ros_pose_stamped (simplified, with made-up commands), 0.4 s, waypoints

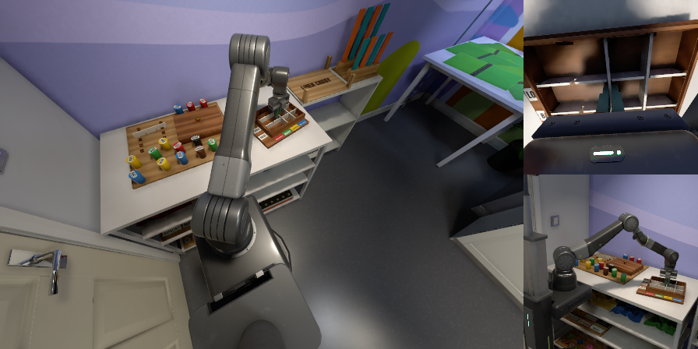R 568 -464 38, 1 0 -100, 21 -98 1, 3. Base. Camera -107 -32 720, 46 -22 -86, -44 -90 0
pose: {position: {x: 0.5678, y: -0.4638, z: 0.0380}, orientation: {x: 0.994, y: 0.105, z: 0.003, w: 0.002}}
gripper: {position: 0.0031}
base: {forward: 0.0000, left: 0.0000, turn_left: 0.000}

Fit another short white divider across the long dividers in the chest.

pose: {position: {x: 0.5678, y: -0.4639, z: 0.0369}, orientation: {x: 0.995, y: 0.104, z: 0.003, w: 0.002}}
gripper: {position: 0.0201}
